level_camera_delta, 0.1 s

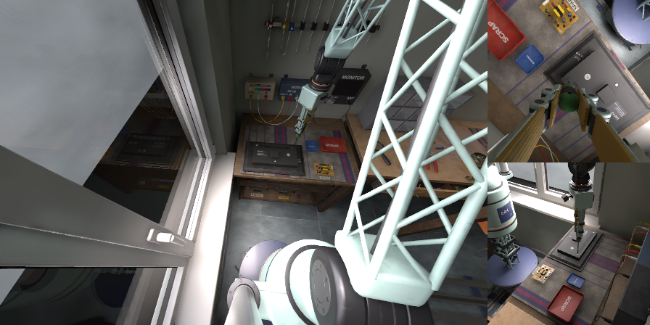R 315 636 636, 0 100 0, -80 0 -60, 30. Camera 882, 0 84 54, 100 0 0

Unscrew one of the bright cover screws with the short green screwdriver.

R500501499500541500470
